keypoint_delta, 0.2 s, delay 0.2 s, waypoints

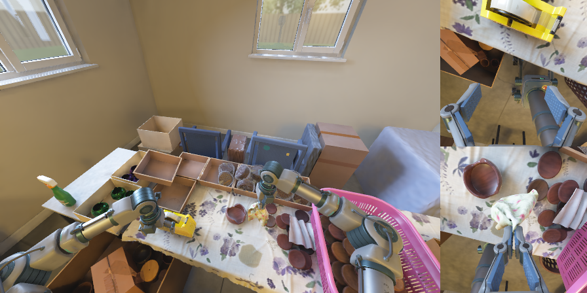R 187 646 401, 0 100 1, 100 0 6, 2. L -244 669 296, 0 100 0, 100 0 5, 96. Base. Head -3 37. Camera 1591, 0 61 79, 100 0 0

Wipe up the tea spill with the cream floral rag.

R474476449497501497506501498 L499500500500500500500500500 B500500500
